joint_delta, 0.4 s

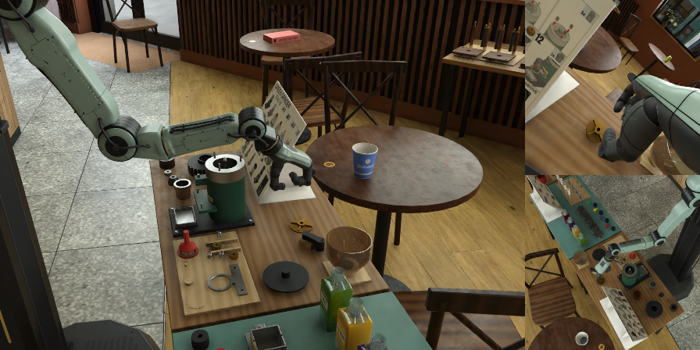R joints 5 20 82 11 -67 -19, 712 -3 928, 0 0 -100, 98 22 0, 22, tips 22 27 129, 22 85 130, 8 53 89, -13 48 79. Torso joints 777. Base. Camera 481 -1254 1680, 10 87 -49, 99 -12 -1

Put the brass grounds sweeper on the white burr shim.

R521564279575635369500t500500500i500500500m500500499r500500500 B500500500
